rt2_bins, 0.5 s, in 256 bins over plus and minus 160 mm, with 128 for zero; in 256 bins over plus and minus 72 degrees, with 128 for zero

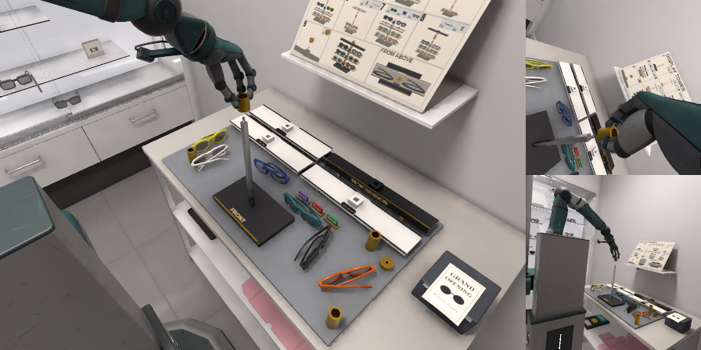R 61 -476 378, -27 -14 -95, 36 -93 3, 17, tips 15 30 124, 22 61 125, 4 65 125. Base. Camera -396 -165 712, 55 -43 -71, -65 -76 -3

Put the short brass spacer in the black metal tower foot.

0 128 128 99 128 127 128 248 128 128 128 128 128 128 128 128 128 128 128 128
